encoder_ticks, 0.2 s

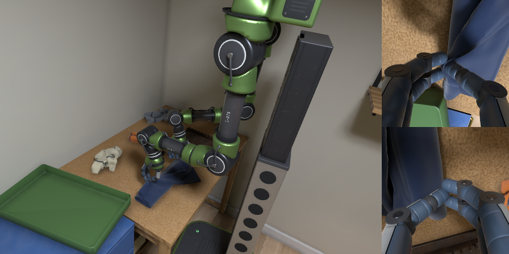R joints -32 -6 92 17 -105 41, 351 -41 83, 24 -3 -97, 96 -13 25, 0, tips 0 -4 144, 12 4 146, -12 5 146. L joints -11 -9 95 1 -112 3, 379 164 84, 24 -3 -97, -96 13 -24, 0, tips 0 7 146, 12 -6 147, -12 -7 147. Torso joints 816. Base. Camera -36 956 939, 25 -81 -52, -92 -37 13
1682,1977,3094,2238,849,2519,0,0,-4,144,12,4,146,-12,5,146,1927,1946,3126,2064,778,2083,0,0,7,146,12,-6,147,-12,-7,147,816,0,0,2048

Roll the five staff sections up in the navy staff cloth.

1656,1947,3142,2236,853,2546,10,0,-17,145,12,16,147,-12,16,147,1924,1908,3181,2065,784,2086,0,0,-15,133,12,10,139,-12,10,139,816,0,0,2048
